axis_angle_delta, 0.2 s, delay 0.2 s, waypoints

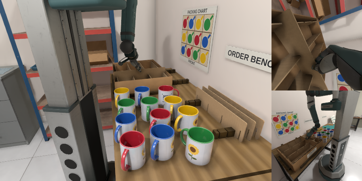R 146 419 123, 43 24 -87, -34 93 8, 0, tips 15 41 124, 20 52 125, 5 53 124. Base. Camera 323 -614 442, -18 90 -41, 98 18 -5

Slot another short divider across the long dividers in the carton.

position: 0.1 -0.1 -0.5; rotation: 0.92 0.13 -0.36 0.4; thumb: 0.6 3.3 -1.7; index: -0.1 -2.3 -1.2; middle: 0.0 -1.2 -0.7
base: 0.1 0.0 0.0
